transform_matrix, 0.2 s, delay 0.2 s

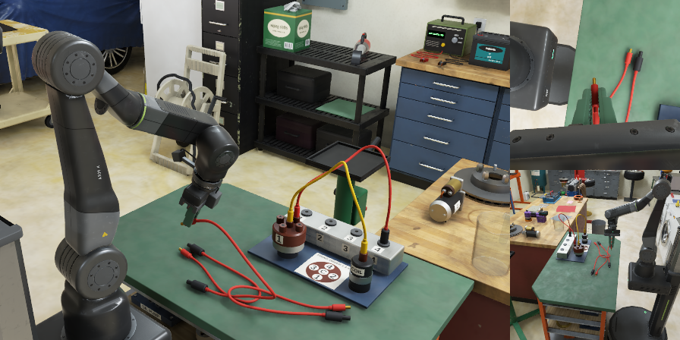R 326 -32 202, -5 37 -93, 97 24 4, 9. Base. Camera -503 -879 904, 71 56 -43, 63 -78 2
matrix: -0.239 0.969 -0.053 0.326 0.898 0.242 0.369 -0.032 0.370 0.041 -0.928 0.202; gripper: 0.009
base: 0.000 0.000 0.000

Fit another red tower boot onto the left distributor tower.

matrix: -0.314 0.949 -0.003 0.354 0.945 0.313 0.094 -0.022 0.090 0.026 -0.996 0.282; gripper: 0.000
